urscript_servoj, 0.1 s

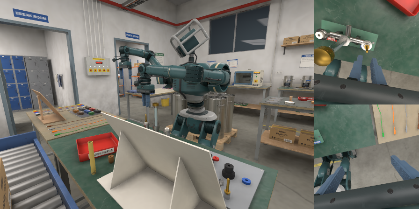R joints 24 131 -11 111 131 -92 9, 285 -437 363, 0 0 -100, 0 -100 0, 110. L joints 95 1 -85 88 -85 95 -91, 391 -83 209, 0 -1 -100, 2 -100 1, 20. Torso joints 371. Base. Camera 984 591 395, -70 -68 -20, -70 72 -2
servoj([0.4185, 2.2808, -0.1984, 1.9344, 2.2787, -1.6036, 0.1500]) # right
rq_move(0) # right
servoj([1.6576, 0.0221, -1.4780, 1.5407, -1.4828, 1.6576, -1.5925]) # left
rq_move(209) # left
set_torso([0.371])
set_base([0.000, 0.000, 0.0000])

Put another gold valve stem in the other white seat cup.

servoj([0.4170, 2.2816, -0.1962, 1.9345, 2.2795, -1.6036, 0.1512]) # right
servoj([1.7263, 0.0574, -1.4164, 1.5327, -1.4136, 1.7316, -1.5927]) # left
set_base([0.000, 0.000, 0.0001])
